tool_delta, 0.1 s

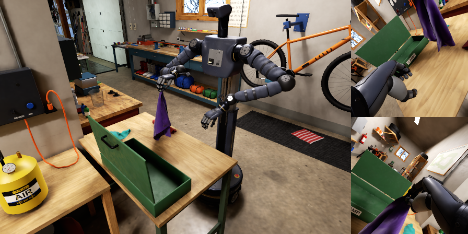R -102 498 1337, -41 81 -43, -56 -59 -58, 0, tips 16 47 121, 19 60 126, 4 56 125, -13 52 122, -27 54 109. L 194 688 1187, -15 99 3, 95 14 27, 39, tips 15 -20 125, 21 -74 126, 4 -74 125, -13 -74 121, -27 -76 109. Base. Camera 926, -1 46 89, 100 2 0

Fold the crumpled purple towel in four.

R502510494499504495500t502519490i501481492m501493497r500501500l500500500 L502487500500509493503t500501500i500499500m500499500r500499500l500499500 B500500500
